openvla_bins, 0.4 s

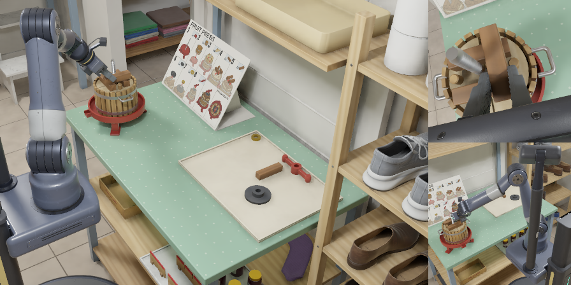R -378 -242 2068, 51 43 75, 55 51 -67, 24. Base. Camera 2093, 2 -81 -59

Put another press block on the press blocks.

128 128 129 128 128 128 90 128 128 128
